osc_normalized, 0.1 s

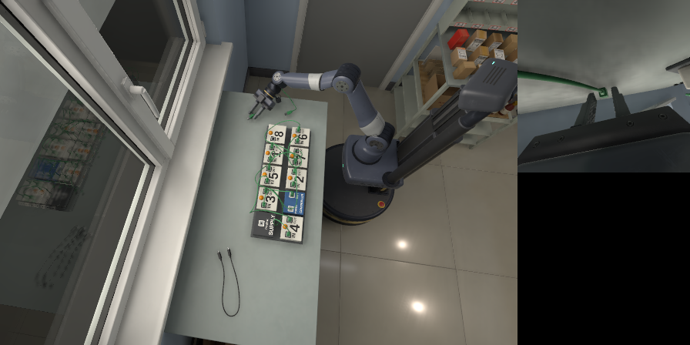R 703 -71 798, 56 60 -57, -73 68 0, 30. Base. Camera 565 715 1935, 5 -38 -93, -99 -13 -1

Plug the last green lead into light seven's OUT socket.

[0.006, 0.001, -0.007, 0.000, 0.000, 0.000, 0.45, 0.000, 0.000, 0.000]
